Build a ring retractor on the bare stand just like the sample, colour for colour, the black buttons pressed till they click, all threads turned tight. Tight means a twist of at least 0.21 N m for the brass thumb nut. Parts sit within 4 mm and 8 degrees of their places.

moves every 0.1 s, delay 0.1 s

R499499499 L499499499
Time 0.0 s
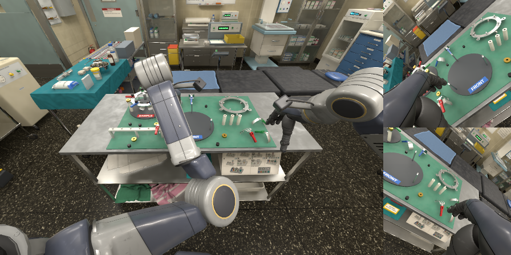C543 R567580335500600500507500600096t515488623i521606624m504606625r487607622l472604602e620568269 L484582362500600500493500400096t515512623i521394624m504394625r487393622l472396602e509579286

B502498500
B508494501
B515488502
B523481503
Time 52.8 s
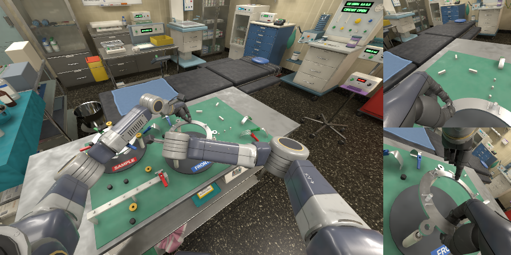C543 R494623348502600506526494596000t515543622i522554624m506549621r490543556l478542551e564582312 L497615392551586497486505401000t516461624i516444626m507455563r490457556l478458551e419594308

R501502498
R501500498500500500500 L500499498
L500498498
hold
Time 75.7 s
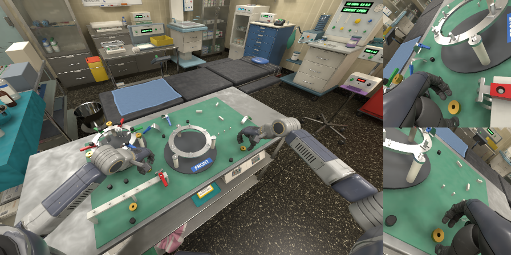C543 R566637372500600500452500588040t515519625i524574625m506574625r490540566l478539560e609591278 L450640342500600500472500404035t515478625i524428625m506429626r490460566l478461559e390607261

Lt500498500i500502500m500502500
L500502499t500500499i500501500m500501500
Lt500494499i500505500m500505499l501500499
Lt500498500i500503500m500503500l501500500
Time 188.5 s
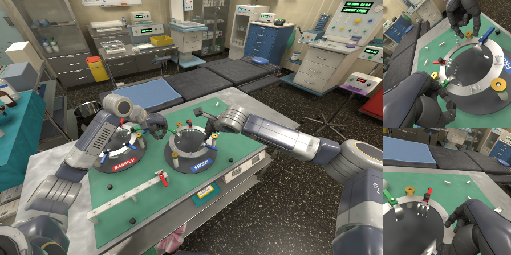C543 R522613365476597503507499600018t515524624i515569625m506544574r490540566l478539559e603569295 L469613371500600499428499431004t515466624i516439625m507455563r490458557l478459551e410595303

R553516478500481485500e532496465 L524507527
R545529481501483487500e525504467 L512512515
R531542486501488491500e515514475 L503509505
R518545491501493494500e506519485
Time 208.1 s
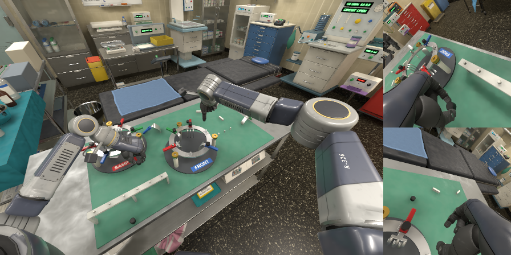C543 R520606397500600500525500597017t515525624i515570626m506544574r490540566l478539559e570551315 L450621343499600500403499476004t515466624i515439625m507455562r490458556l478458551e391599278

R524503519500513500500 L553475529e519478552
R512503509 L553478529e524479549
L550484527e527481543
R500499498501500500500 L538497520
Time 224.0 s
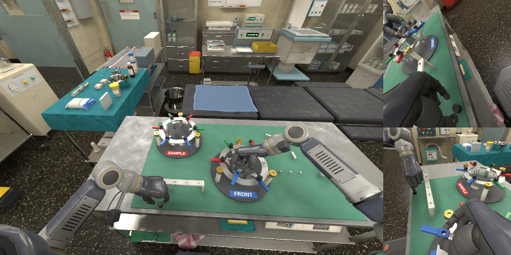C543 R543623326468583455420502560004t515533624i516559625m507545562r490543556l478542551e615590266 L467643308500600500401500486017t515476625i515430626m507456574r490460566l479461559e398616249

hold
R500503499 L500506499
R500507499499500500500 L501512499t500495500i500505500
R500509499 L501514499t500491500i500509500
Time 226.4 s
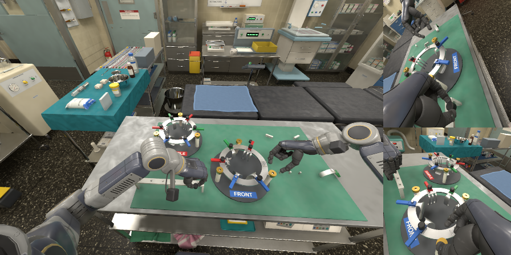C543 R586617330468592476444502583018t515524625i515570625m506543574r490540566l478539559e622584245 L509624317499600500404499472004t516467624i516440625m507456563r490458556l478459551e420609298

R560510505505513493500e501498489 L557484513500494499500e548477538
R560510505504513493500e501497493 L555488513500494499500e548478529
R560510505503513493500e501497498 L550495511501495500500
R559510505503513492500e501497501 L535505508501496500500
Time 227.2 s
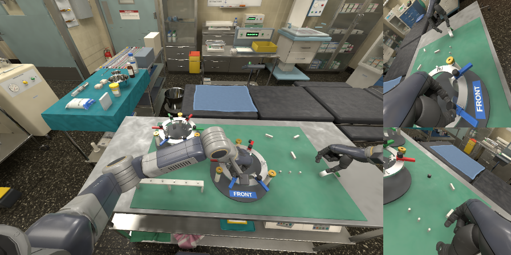C543 R640627336482598496481500598018t515524625i515570625m506543574r490540566l478539559e622581245 L542622325500600500408500461004t516467624i516440625m507456563r490458556l478459551e445600312

R552512506502512492500
R539513504501509494500
R524511502500506496500
R511506501
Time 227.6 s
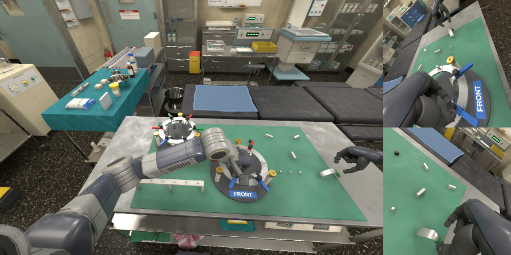C543 R661633338490600500496500600018t515524625i515570625m506543574r490540566l478539559e622580252 L542622325500600500408500461004t516467624i516440625m507456563r490458556l478459551e445600312

hold
hold
hold
hold
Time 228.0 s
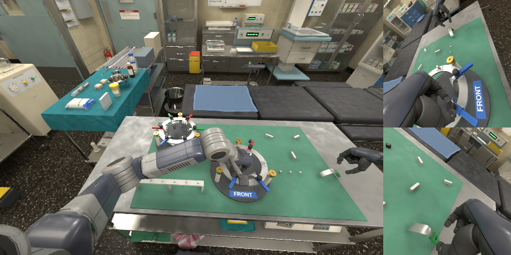C543 R663634338492600500498500600018t515524625i515570625m506543574r490540566l478539559e622581253 L542622325500600500408500461004t516467624i516440625m507456563r490458556l478459551e445600312

hold
R498499500
R497498500
hold
hold
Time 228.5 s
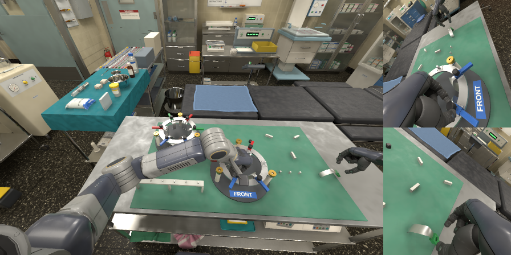C543 R663634339492600500498500600018t515524625i515570625m506543574r490540566l478539559e622581253 L542622325500600500408500461004t516467624i516440625m507456563r490458556l478459551e445600312

R499499499
hold
L499501499
L498504499
L498506499499500499500t500494498i501507498r500499500
L498507499t500501500i500501500r500500499
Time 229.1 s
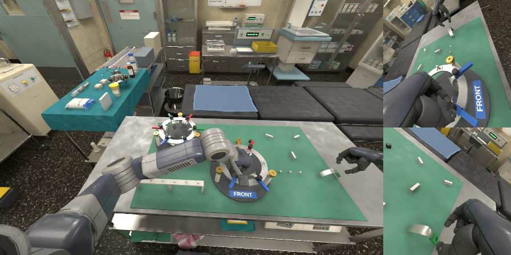C543 R663634339492600500498500600018t515524625i515570625m506543574r490540566l478539559e622581253 L541623325500600500408500461004t516467624i516440625m507456563r490458556l478459551e444601311

L498505499t500501500i500499500r500501500
L499502499t500502500i500497500r500501500
Lt500503500i500496500
Lt500506500i500494500m500500502r500500502l500501501
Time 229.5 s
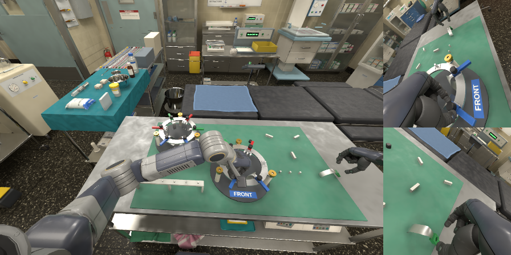C543 R663634339492600500498500600018t515524625i515570625m506543574r490540566l478539559e622581253 L541625325501600499408500461008t515469624i515437625m507456563r490459556l478459551e444602310

Lm500501506r500501504l501503503
Lm499501509r500501507l501501505
L499493499l500501504
L500483500t500501500i500499500m500500502r500500504l500500502
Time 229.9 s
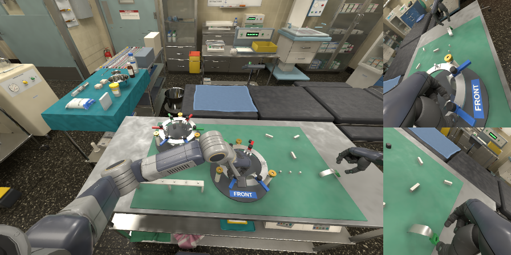C543 R663634339492600500498500600018t515524625i515570625m506543574r490540566l478539559e622581253 L541625325501600499408500461015t515475624i515432625m506457570r490460562l479461555e444602311

L506482502m500500502r500500502l500500502
L513489506501500501500m500500502r500500502
L514498508r500500502l501500502
L509505505m500499502
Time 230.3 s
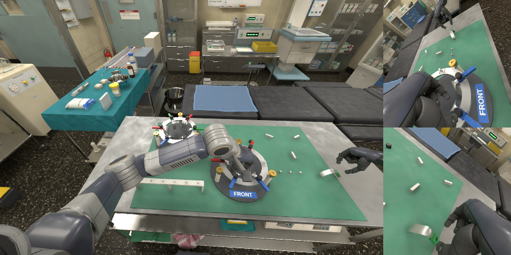C543 R663634339492600500498500600018t515524625i515570625m506543574r490540566l478539559e622581253 L545619327500600500408500461016t515475624i515431625m506457573r490460565l478461558e449597313

L503509502l500500502
L499511499l500500501
L498511499
L498515499t500501501
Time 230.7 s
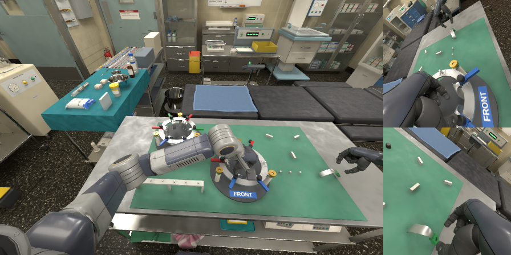C543 R663634339492600500498500600018t515524625i515570625m506543574r490540566l478539559e622581253 L547622328500600500408500461016t515475624i516431625m506456574r490460566l478461560e450599313

L499519499
L499523499
L498525500t500502502
L498526500t500503502
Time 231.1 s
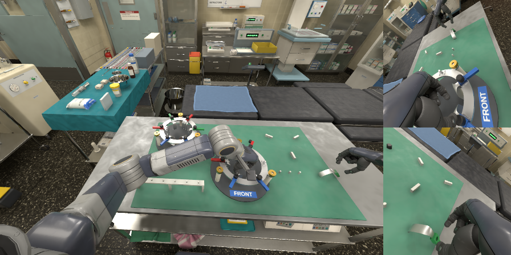C543 R663634339492600500498500600018t515524625i515570625m506543574r490540566l478539559e623581255 L548623329500600500408501462016t515474623i516431625m506456574r490460566l479461560e451599314

hold
hold
R501506502500500499500 L498509500t501503503e495503498
R501513502 L497495500t501510503i500494500e496496503
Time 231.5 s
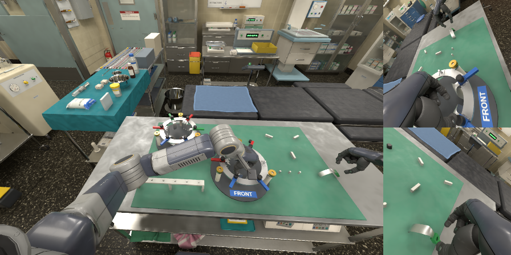C543 R663634340492600500498500600018t515524625i515570625m506543574r490540566l478539559e622581255 L548623329499600500408499462015t514474623i516431625m506456574r490460566l479461560e452598315

R500517501 L494486502501499498500t501522501i499486500
R498516498t500505500i500495500 L486481502t500524499i499482500
R497513496t500512500i501488500 L470482505501497499500t500513499i500487500
R497511497t500507500i500492500 L456486511501495499500t500503499
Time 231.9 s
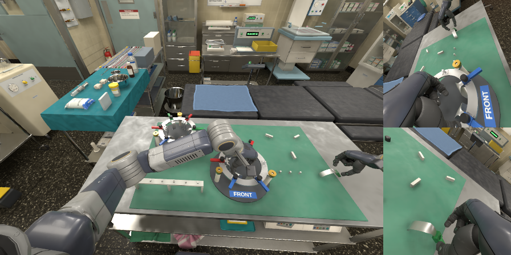C543 R663642338492600500498500600014t515527625i515568626m506543574r490540566l478539559e620584254 L543617329499600500408499460046t515496625i515414626m506456574r490460566l479461560e445596314

R498506499t501507498i501494498m500501500r500500499 L447489516500494499500
Rt501511497i501490497m500500497r500500497l501501498 L444490518500494500500e461504491
Rt501515495i502486495 L444490518500494501500e462501490
Ri502487496m500500497r500500497l501501497 L445491517500494501500e465502488
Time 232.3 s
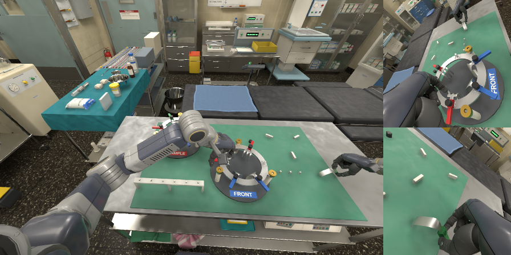C543 R663645339493600500498500600003t515534624i516560625m506544572r490540564l479540558e620585255 L521612337500600501412501452047t515496625i515411626m506456574r490460566l479461560e429599310

Rm500500497r500500497 L447493515499494500500e468503486
Rm500500497r500500497l500500498 L451495514499494500500
Rm500500497r500500497l500500498 L463499512500496501500
R498498500 L476503507500497501500
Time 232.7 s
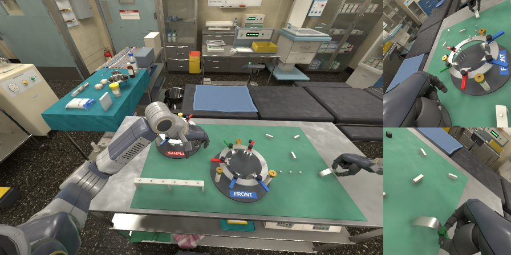C543 R663645339493600500498500600003t515534624i516560625m506544569r490540561l479540555e620585255 L499610344500600500417500444047t515496625i515411626m506456574r490460566l479461560e417601304

R492490500500501498500m500500497r500501497l500501498 L488503503
R485480499500501496500e505495478
R474474498500501493500t502513496m500500497r500501498l500501498e506492470
R463472499500501491500e505491469
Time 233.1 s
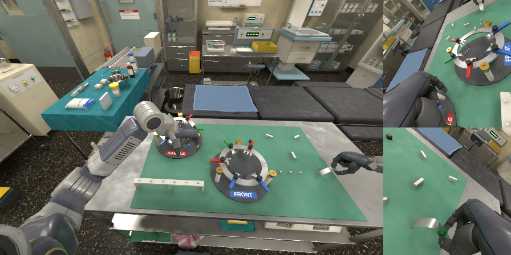C543 R659639339497600500499500600003t514534624i516560625m506544566r490541558l478541553e622583246 L495611345500600500418500443047t515496625i515411626m506456574r490460566l479461560e415602302

R455471500500501490500m500501498r500501499l500501498e504489473 L498500499
R447468501500501488500e505482480
R442466501500501487500e505479487
R440466501501502487500r499501499e505477497
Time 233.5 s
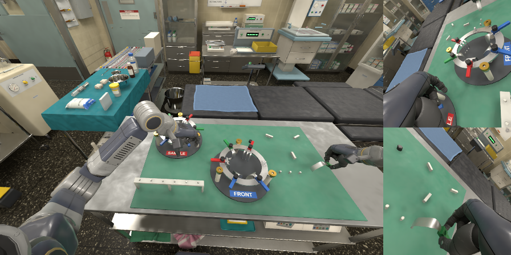C543 R640626339515599499501501600003t515534624i516560625m506545563r490542557l478542551e624576236 L495611346500600500418500443047t515496625i515411626m506456574r490460566l479461560e415602302

R441465501500502487500e505477510
R441465501500502486500e505475522
R441466502500502486500e504474533
R441467501499502487500e500473545
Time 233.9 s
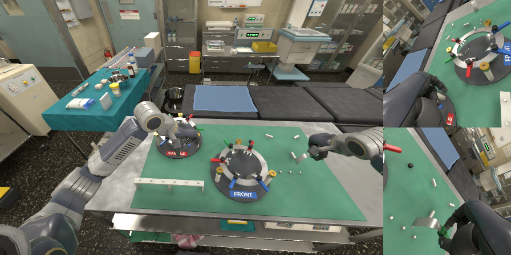C543 R615611340535594499503500600003t515534624i516560625m506545563r489543556l478542550e626566244 L495611346500600500418500443047t515496625i515411626m506456574r490460566l479461560e415602303

R441467501499502487500e495471555
R440470501499502486500e487470565
R441484501499502486500e478476570
R446509501499502487500e470491569
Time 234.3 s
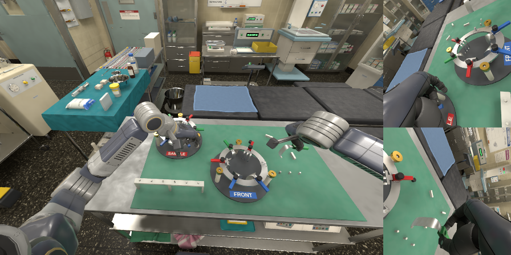C543 R590598341554584497506500600003t515534624i516560625m506545563r489543556l478542550e621554270 L495611346500600500418500443047t515496625i515411626m506456574r490460566l479461560e415602302

R459533500499501489500e472509555
R477549499e480522534
R492551498500500498500e490525515 Le500499500
R499540498
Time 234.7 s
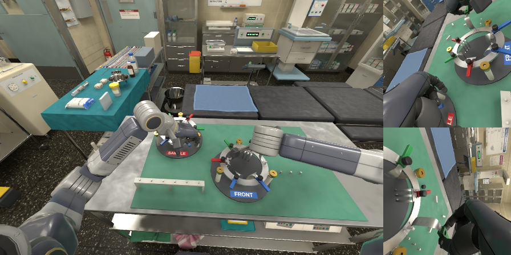C543 R577613341564577495507500600003t515534624i516560625m506545563r489543556l478542550e613560286 L495611345500600500418500443047t515496625i515411626m506456574r490460566l479461560e416601302

R499524498
R499510499
hold
hold
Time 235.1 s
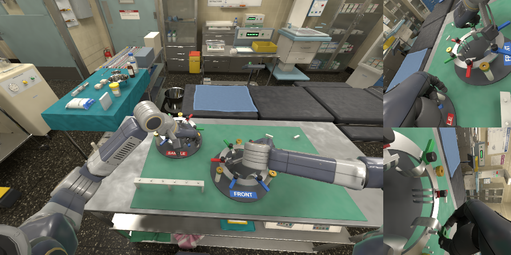C543 R576623341564576496507499600003t515534624i516560625m506545563r489543556l478542550e611564287 L495611345500600500418500443047t515496625i515411626m506456574r490460566l479461560e415602302

hold
hold
hold
R501499499
hold
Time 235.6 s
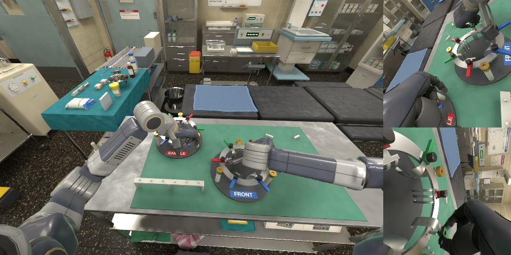C543 R576623341564577496507500600003t515534624i516560625m506545563r489543556l478542550e612564286 L495611345500600500418500443047t515496625i515411626m506456574r490460566l479461560e415602302

hold
hold
R501501498502501501500
R502501497504501501500
